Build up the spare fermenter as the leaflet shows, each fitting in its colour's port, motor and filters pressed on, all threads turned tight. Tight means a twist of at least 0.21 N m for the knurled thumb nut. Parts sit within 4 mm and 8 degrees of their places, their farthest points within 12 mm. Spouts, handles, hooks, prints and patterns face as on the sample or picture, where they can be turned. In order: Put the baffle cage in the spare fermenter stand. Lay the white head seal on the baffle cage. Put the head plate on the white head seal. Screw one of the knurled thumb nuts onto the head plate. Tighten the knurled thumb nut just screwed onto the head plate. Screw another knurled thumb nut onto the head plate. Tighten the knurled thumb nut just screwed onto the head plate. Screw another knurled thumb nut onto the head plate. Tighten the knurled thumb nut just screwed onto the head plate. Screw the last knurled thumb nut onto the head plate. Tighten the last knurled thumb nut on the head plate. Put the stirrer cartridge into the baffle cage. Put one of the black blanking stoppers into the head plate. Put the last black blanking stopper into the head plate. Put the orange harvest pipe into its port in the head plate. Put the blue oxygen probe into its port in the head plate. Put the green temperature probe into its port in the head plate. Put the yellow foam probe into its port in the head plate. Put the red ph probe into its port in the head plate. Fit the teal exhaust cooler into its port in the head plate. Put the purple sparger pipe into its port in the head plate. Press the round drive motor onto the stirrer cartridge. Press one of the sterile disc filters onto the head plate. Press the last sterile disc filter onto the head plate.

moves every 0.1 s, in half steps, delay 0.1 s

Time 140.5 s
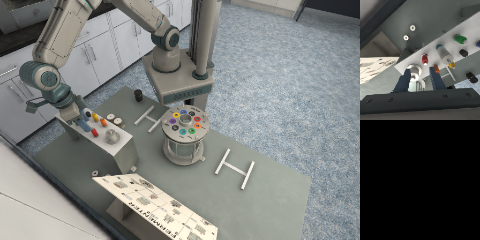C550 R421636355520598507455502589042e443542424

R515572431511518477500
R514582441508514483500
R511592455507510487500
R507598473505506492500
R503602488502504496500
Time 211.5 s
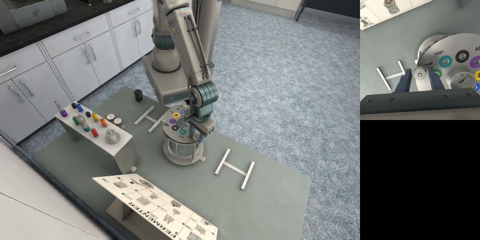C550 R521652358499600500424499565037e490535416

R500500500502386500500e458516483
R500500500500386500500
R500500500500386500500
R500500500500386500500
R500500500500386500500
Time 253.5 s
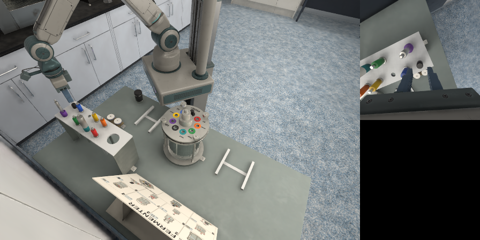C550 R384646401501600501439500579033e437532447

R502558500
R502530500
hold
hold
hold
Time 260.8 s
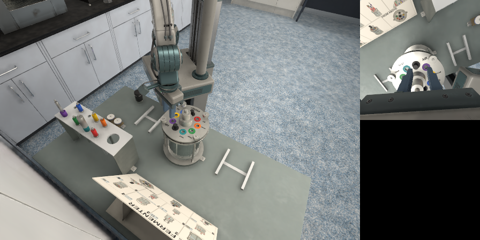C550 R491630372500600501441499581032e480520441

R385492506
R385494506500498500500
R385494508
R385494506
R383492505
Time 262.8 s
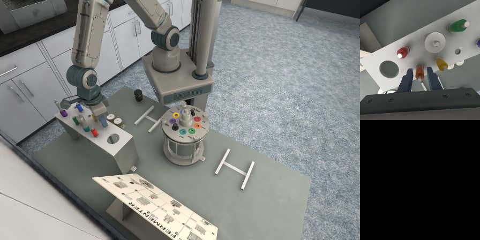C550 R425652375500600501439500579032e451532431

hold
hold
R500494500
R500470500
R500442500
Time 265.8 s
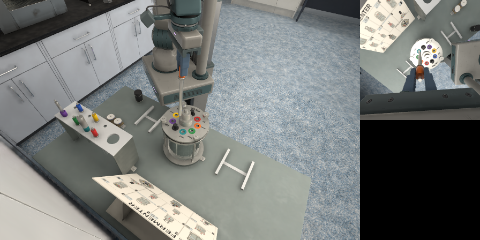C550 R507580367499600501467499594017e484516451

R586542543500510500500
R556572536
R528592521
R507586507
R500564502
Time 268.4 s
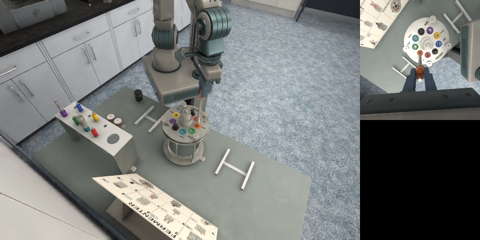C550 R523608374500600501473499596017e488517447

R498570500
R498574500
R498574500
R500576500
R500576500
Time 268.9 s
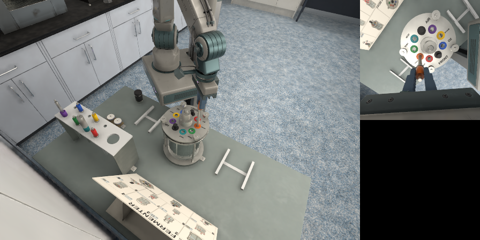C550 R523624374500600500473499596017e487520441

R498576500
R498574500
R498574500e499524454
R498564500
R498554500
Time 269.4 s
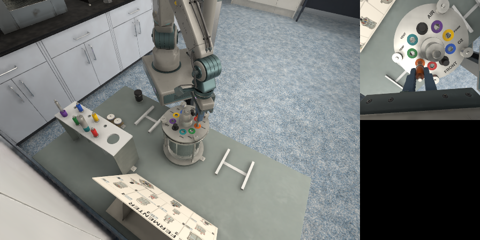C550 R523642374499600500473499596017e488524430

R498542500
R498534500
R498522500
hold
hold
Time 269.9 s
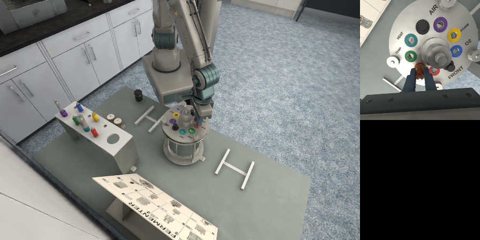C550 R523648374499600500473500596017e489527425

R498508500
R498502500500500500510
R498502500500500500507
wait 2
R500494502
R500472500
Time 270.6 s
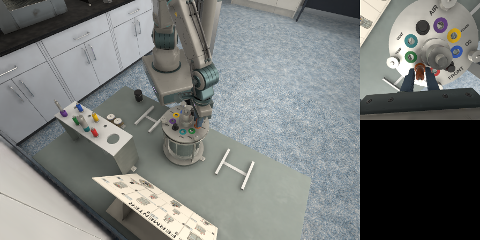C550 R523648374499600500473499596024e489528425

R500444500
R500416500
R500398500500500500508
R496390502
R488396503
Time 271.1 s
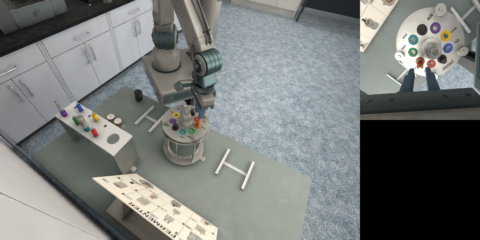C550 R523632374499600500473500596032e487522435

R455424507
R420454513
R398482517
R391498518502498500500
R390508516
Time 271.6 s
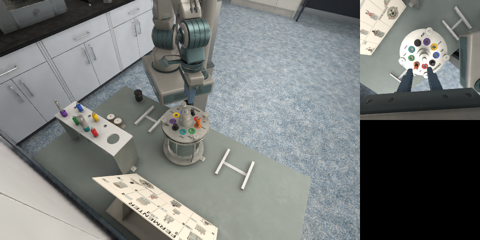C550 R508615377500600500473500596032e484516450

R390510516
R389512518
R389512518
R392514516
R391514518
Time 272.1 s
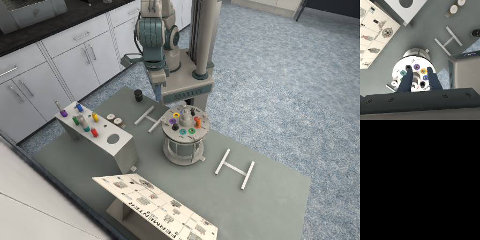C550 R480618381500600501472499596032e480515456

R391512518500498502500
R389512518
R390512516
R390512516500500500500
R391512518
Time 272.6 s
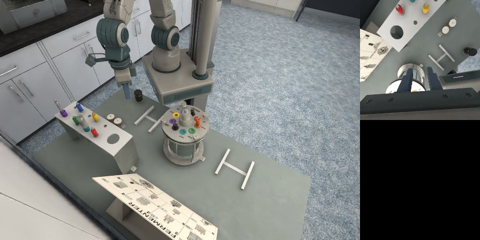C550 R452621386500600501471499596032e474515456

R391512518
R391512518
R391514518
R392514516500498500500
R390512516
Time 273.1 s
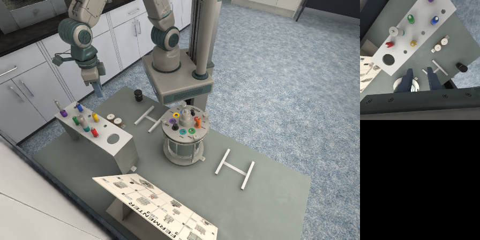C550 R423624390501600501471499596032e463518452

R392514516
R396520517
R420548513
R447578508
R475590503
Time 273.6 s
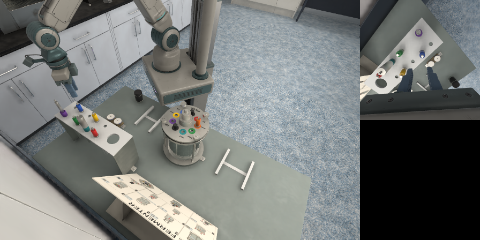C550 R397630394501600501470500595032e448525447

R494586501
R502570500
R502554500
R500530500
hold
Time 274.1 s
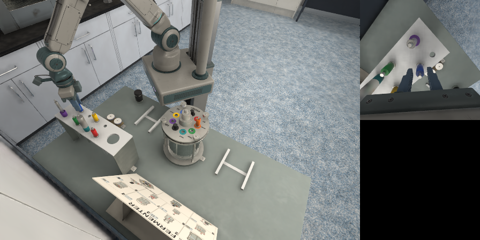C550 R394650395501600501470499595032e439533441

hold
hold
R500500500500500500468
hold
hold
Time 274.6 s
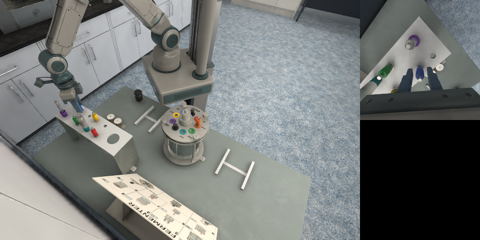C550 R394652395501600501470499595026e438533440

hold
R500496500
R500472500
R500444500
R500420500
R500410500
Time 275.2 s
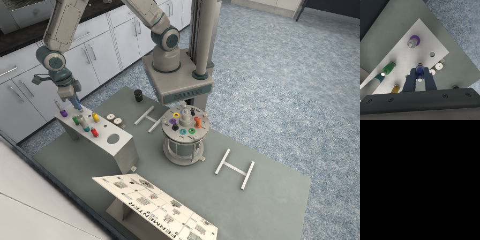C550 R394646395501600501470499595017e441531442

R500408500
R500408500
R500408500
R500406500
R500400500
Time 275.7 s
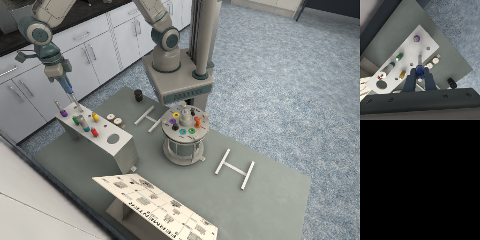C550 R394623395501600501470500595017e449524449

R504396500
R518400500500496500500
R540412500500492500500
R572444500500486500500
R601476499500482500500
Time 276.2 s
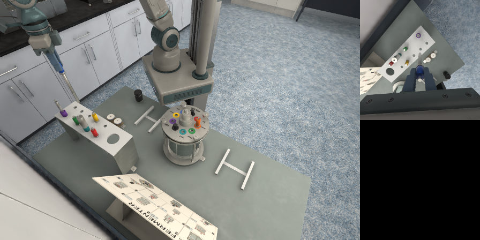C550 R398597395501600501468500595017e458519455

R613494498500480500500
R613496498500480500500
R613496498500478500500
R613496498500478500500
R613496498500480498500
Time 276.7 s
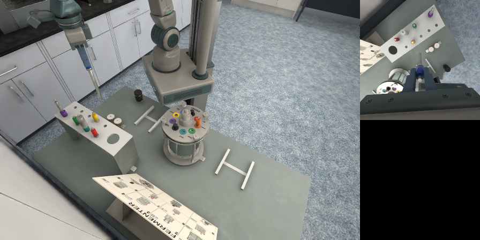C550 R426594394500600500451500587017e474514464

R613496498500480498500
R611496498500480500500
R613496498500478500500
R613496498500478500500
R611496500500480498500
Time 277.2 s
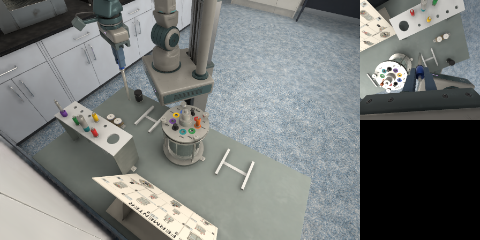C550 R455593394500600500436500577017e486512472

R613496498500480498500
R613496498500480500500
R613496498500478500500
R611498498500480498500
R611500498500480498500
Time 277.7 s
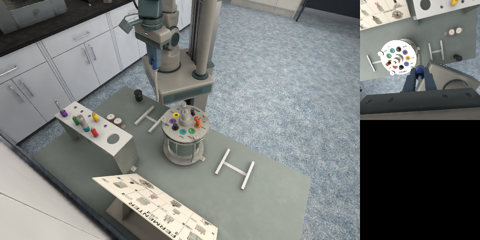C550 R484593393499600500422499563017e492512478

R607508497500480500500
R583538499500484500500
R552568500500490498500
R524574501
R506558501500498500500
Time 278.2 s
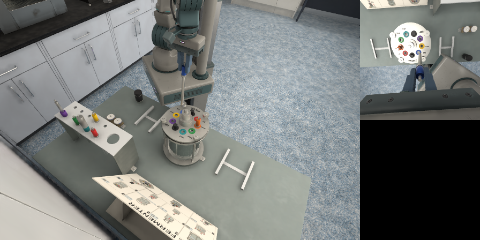C550 R507600393499600501414499551017e491512474

R500532502
hold
hold
R500498500
hold
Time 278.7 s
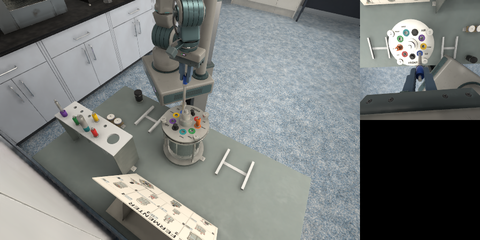C550 R508608393499600501413499550017e489513470

R500502500
R500506500
R500510500
R500510500
R500510500
R500508500
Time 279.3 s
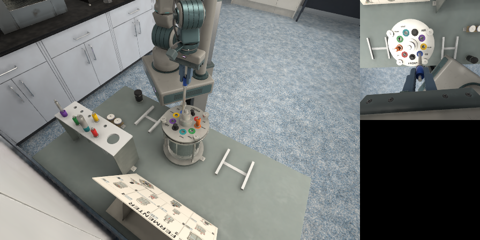C550 R508610393499600501413499550017e489513469

R500508502
R500510502
R500510500
R498510500
hold
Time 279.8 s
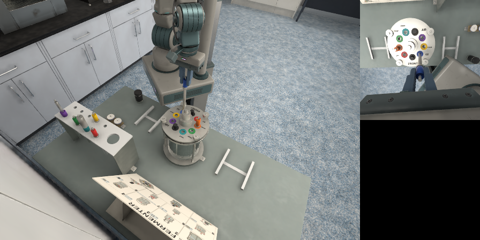C550 R508612393500600501413499550017e488513467

R498506500
hold
hold
R500530500
R500556500
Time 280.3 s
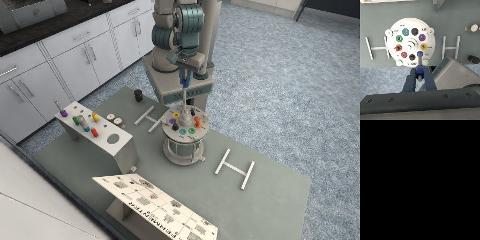C550 R508613393500600501413499550017e488513467

R498572500500500500500
R498576500
R498578500
R500578500
R500578500
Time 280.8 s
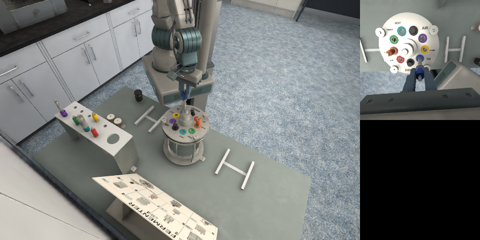C550 R508631393500600501413499550017e483515456

R498576500
R498568500
R498556500
R498544500
R498536500
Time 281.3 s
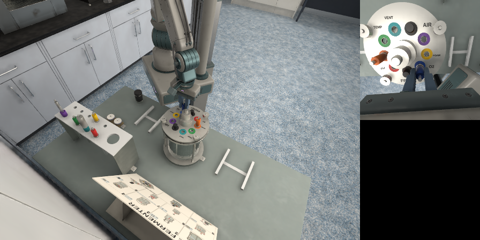C550 R508646393500600501413499550017e480519441

R498522500
R498514500
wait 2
R498508500
R498504500500500500510
R498502500500500500507
hold
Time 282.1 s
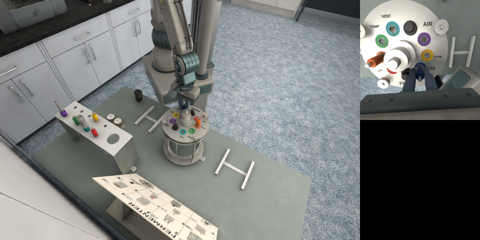C550 R508648393500600501413499550027e480521439

hold
R500494500
R500472500
R498442500
R488416499
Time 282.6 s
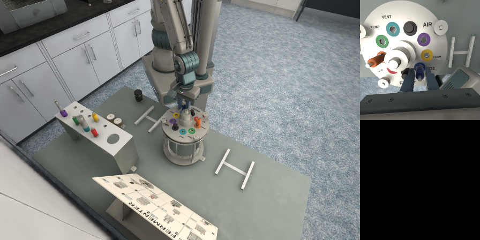C550 R508646393500600501413499550024e480520441

R472406497500496500508
R441428492500490500500
R409456486500484500500
R389482484502482500500
R385492484500482500500
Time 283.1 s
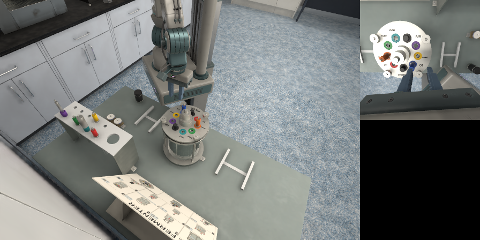C550 R497628391500600500410500544032e482514458

R387498484500480500500
R387498484500480502500
R387498484500482502500
R387498484500482500500
R387496484500480500500
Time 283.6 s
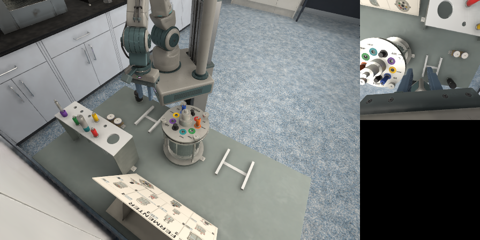C550 R468627387500600501404500528032e474515457

R385498484500480502500
R387498484500482502500
R387498484500482502500
R387498484500480500500
R387498484500480500500
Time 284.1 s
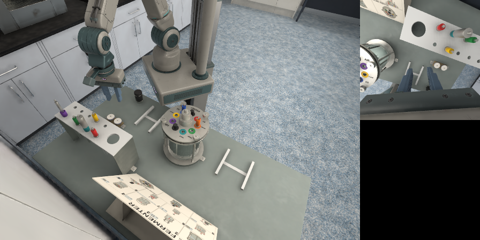C550 R438626383500600501401500511032e461519452

R387496484500482500500
R387498482500482502500e433534487
R387504482500482502500
R393514484500482502500
R419548489500486500500
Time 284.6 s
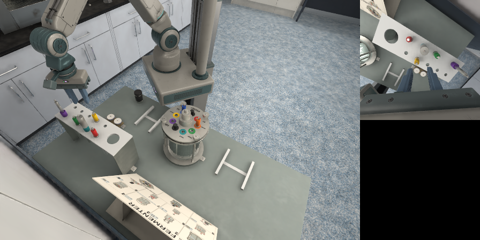C550 R409626378501600501400501494032e444528447

R452582493498492500500
R480596496
R494590499
R502574500500500502500
R502556500
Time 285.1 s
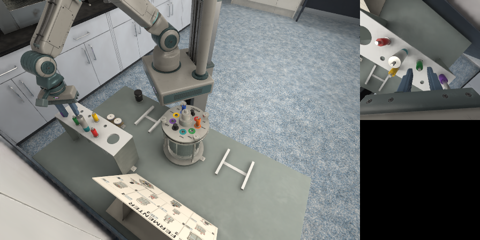C550 R397644376501600501401501487032e431538441

R500530500
hold
hold
R502500500
R502500500500500500468
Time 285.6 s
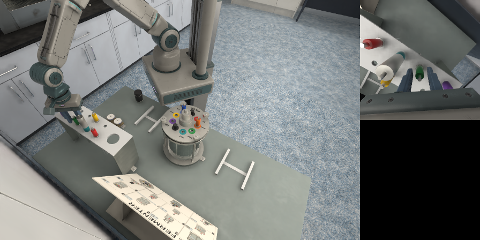C550 R397652376500600501401500487032e429541439

hold
hold
hold
hold
hold
R500496500
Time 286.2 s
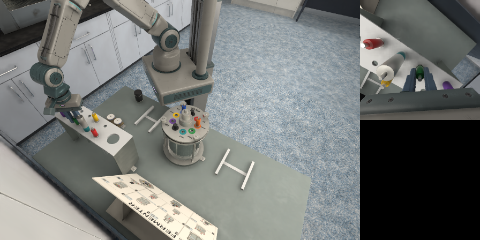C550 R397652376500600501401500487017e429541439

R500472500
R498444500
R500420502
R500410502
R500406500
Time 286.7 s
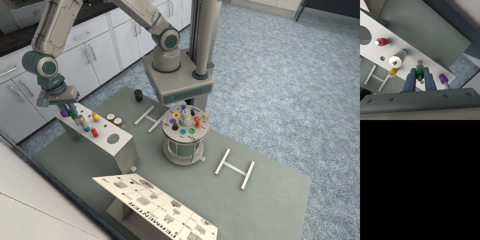C550 R397640376500600501401500487017e432537442

R500406498
R498406500
R500404500
R506398501
R512392499
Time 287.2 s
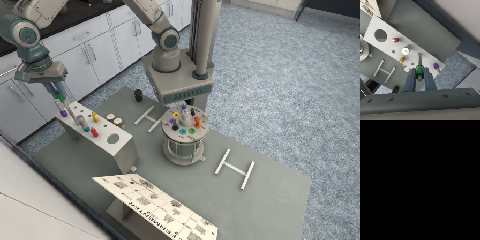C550 R397615376500600501401500487017e439530447

R524392499
R543400497
R569422495
R591448494
R606478491
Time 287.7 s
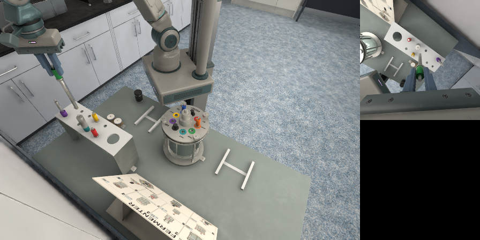C550 R408590375500600501401500487017e449524451

R610500492
R612510492500502498500
R612510492
R614510492
R614510492
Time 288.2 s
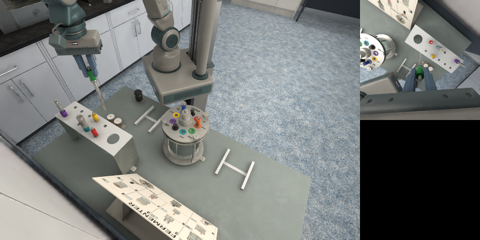C550 R437591373500600501401500488017e463518454

R614510492
R614510492
R612510492500502500500
R612510492
R612510492
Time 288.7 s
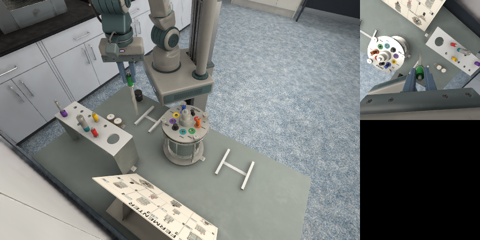C550 R466594371500600501401500489017e473516456

R614510492
R614510492
R614510492
R612512492
R610516492
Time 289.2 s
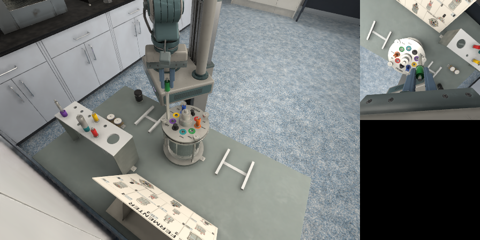C550 R496596369499600501401499489017e477516452

R599536493
R583554495500502498500e499518450
R553560496
R522552498
R506530501
